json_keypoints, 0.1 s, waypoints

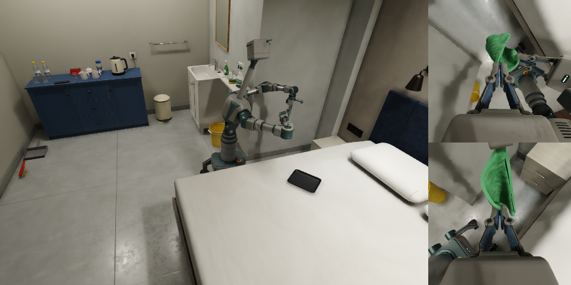R 528 -58 795, 43 56 -71, 76 -65 -5, 2. L 581 -8 877, -2 -9 -100, -61 -79 8, 1. Base. Camera -490 -1933 1956, 15 81 -57, 98 -17 0
{"right": {"points": [476.2, -124.4, 880.7, 519.1, -50.6, 795.6, 535.9, -65.0, 794.6]}, "left": {"points": [582.7, 2.4, 997.0, 574.5, -16.1, 878.3, 587.1, 0.4, 876.6]}, "base": [0.0, 0.0, 0.000]}

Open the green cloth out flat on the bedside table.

{"right": {"points": [518.8, -194.5, 931.9, 554.5, -126.6, 839.1, 568.8, -140.6, 836.5]}, "left": {"points": [615.8, -22.3, 996.2, 605.3, -54.1, 880.5, 617.4, -38.5, 876.9]}, "base": [-0.5, 0.1, 0.000]}
